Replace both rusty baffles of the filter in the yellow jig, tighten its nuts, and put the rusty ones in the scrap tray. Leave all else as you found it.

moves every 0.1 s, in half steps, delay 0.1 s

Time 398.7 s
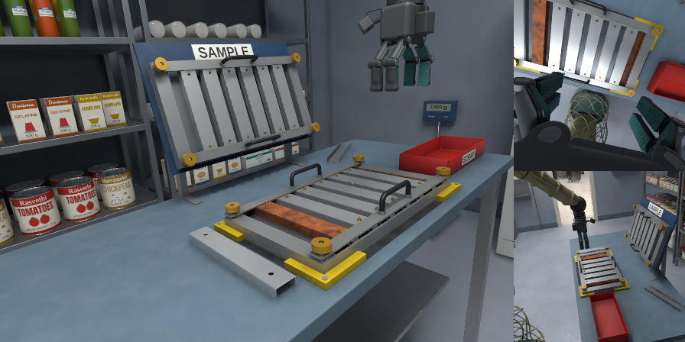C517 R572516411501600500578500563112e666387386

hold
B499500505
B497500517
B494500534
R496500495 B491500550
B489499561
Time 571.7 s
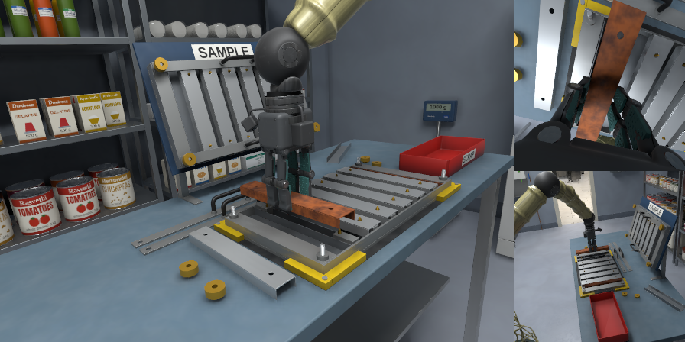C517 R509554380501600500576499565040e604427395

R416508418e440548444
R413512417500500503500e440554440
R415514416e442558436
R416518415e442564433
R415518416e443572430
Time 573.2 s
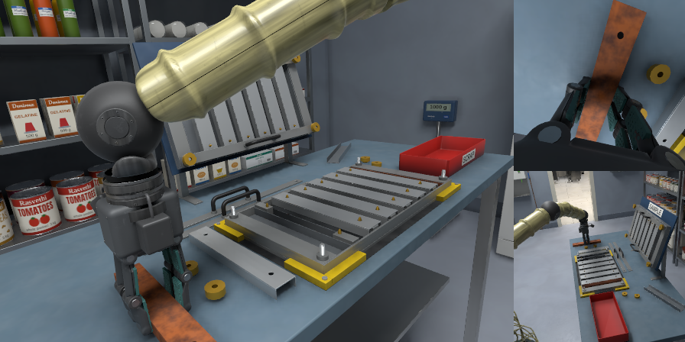C517 R465571336500600500576500565040e574470362

hold
hold
hold
R501500502
R501502502
R501502502
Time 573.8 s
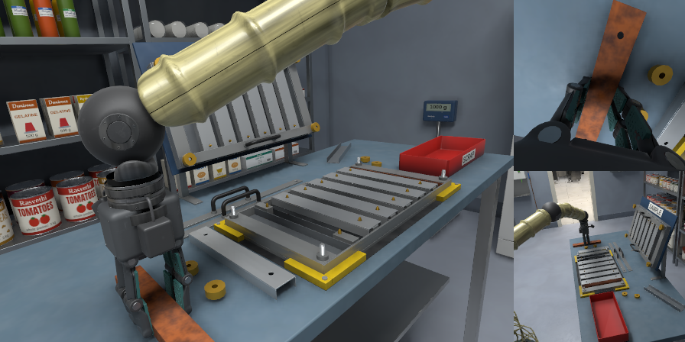C517 R465572336500600500576500565040e574470363

hold
hold
R500502500500500500510
R500502500500500500508
hold
hold
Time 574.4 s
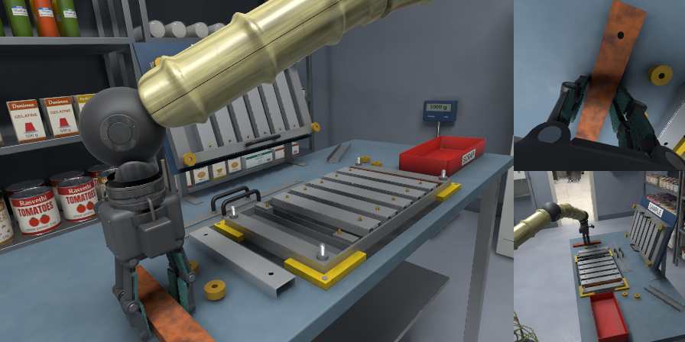C517 R465572337500600500576500565048e574471363

R500494500
R500488500
R505476504
R513464508
R525456521
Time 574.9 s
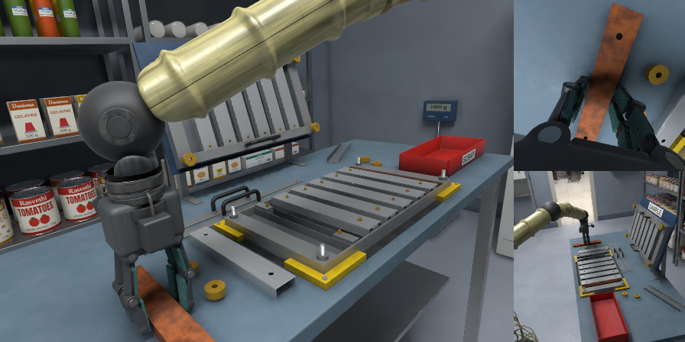C517 R466569337500600500576500565048e575466364

R543456536
R565464552500500500504
R584472565e551414574
R587478570e555422576
R581482565e552434566
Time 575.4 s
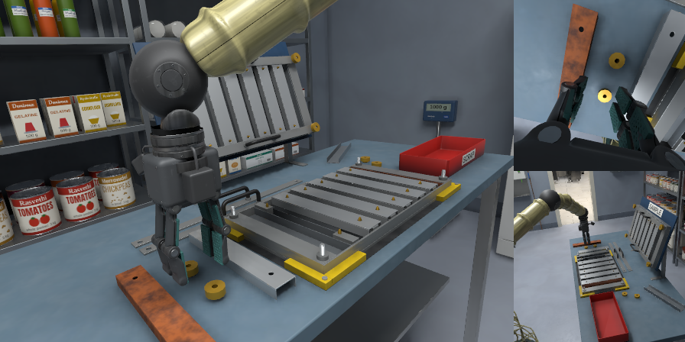C517 R481559350499600501576500565052e587445379

R563486550
R543492533
R523496518
R509500509
R501500502
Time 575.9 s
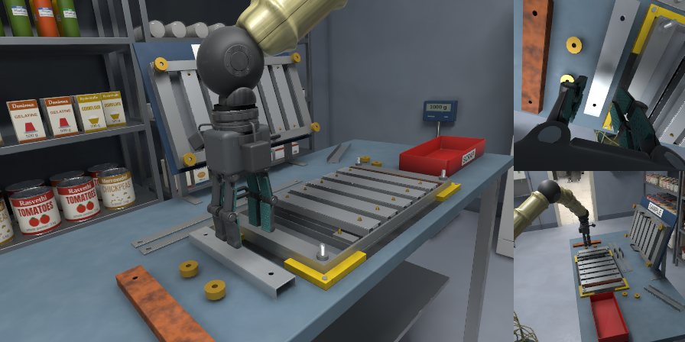C517 R494557359499600500576500565052e594437387

hold
hold
hold
R500506500
R500514500
R500526500
